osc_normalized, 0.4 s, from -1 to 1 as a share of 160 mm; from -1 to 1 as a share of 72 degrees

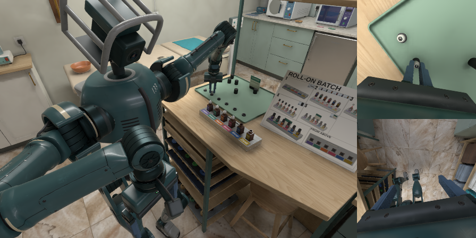R 366 -199 232, 0 0 -100, 0 -100 0, 110. L -14 673 36, 0 -1 -100, 86 52 0, 14. Base. Camera 580 -348 685, -53 60 -60, 77 64 -4

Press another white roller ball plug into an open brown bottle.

[0.000, 0.000, 0.000, 0.000, 0.000, 0.000, -1.00, 0.221, -0.186, 0.411, 0.003, 0.003, 0.281, 0.99, 0.000, 0.000, 0.000]
